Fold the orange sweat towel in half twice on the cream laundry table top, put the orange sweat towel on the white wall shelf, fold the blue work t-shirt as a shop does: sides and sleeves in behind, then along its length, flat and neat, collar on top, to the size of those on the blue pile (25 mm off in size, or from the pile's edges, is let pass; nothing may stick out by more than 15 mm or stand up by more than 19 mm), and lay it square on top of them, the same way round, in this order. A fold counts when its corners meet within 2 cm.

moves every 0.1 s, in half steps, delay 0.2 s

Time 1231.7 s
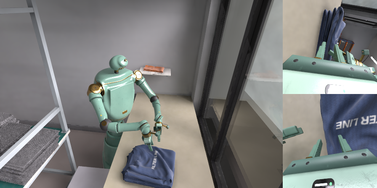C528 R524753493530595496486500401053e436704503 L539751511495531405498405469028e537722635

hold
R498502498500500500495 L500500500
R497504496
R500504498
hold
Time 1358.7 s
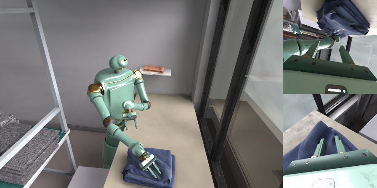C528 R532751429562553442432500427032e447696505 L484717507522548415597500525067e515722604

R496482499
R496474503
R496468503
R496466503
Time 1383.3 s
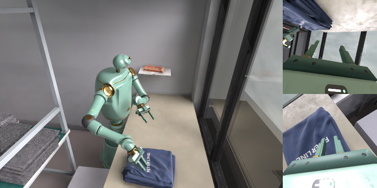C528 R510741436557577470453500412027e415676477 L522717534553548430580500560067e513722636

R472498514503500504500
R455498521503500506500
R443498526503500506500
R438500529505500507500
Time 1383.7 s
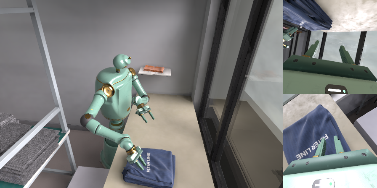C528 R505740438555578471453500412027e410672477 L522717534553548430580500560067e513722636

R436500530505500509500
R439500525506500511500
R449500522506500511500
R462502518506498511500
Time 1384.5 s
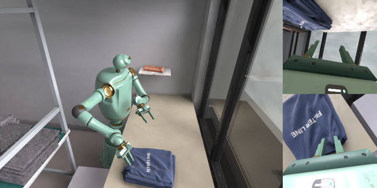C528 R485743446545586476453500412027e401659479 L522717534553548430580500560067e513722636

R495544491
R495520491
R492492489
R495466493
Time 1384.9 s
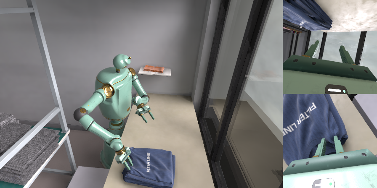C528 R484751444545586477453500412027e403664478 L522717534553548430580500560067e513722636

R498452500
R501454504
R500462502
R500478502
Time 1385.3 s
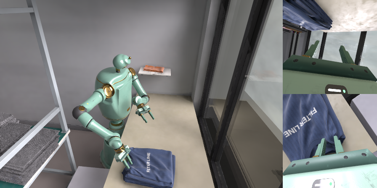C528 R484743444545586476453500412027e401659479 L522717534553548430580500560067e513722636

hold
hold
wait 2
R503488506500500502507
R508474511500498502522
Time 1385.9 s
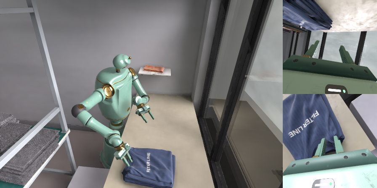C528 R484741444545586477453500412027e400657479 L522717534553548430580500560067e513722636

R512456516
R515444520500496502520e489488506
R518432526500494502500e487488506
R522424529502494502519
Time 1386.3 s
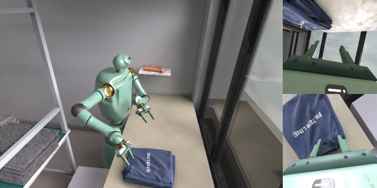C528 R486732447544587477455500411069e399655480 L522717534553548430580500560067e513722635

R522420529502494502500
R520424529500494502515
R520430527500494502500
R518438524502496502507
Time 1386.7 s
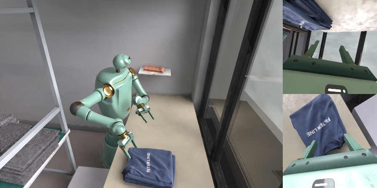C528 R490718452544588480458500409101e398653481 L522717534553548430580500560067e513722636

R515454518502496502500
R510468513
R505484505
hold
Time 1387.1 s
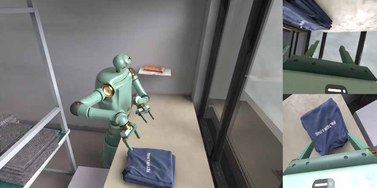C528 R494706457543588482461500408110e399654480 L522717534553548430580500560067e513722636

hold
hold
hold
hold
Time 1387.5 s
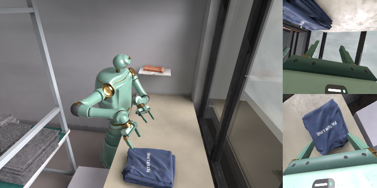C528 R494704457543588482461500408110e399654480 L522717534553548430580500560067e513722636

R500500502
hold
hold
hold
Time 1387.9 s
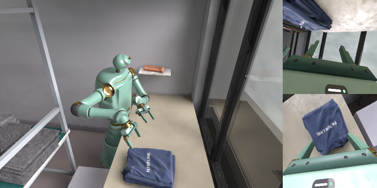C528 R495705457543588482461500408110e399654480 L522717534553548430580500560067e513722636

hold
hold
hold
hold
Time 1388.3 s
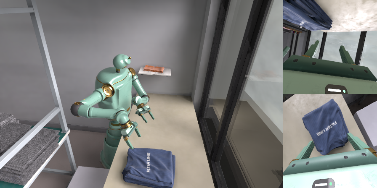C528 R495705457543588482461500408110e399654480 L522717534553548430580500560067e513722636

done
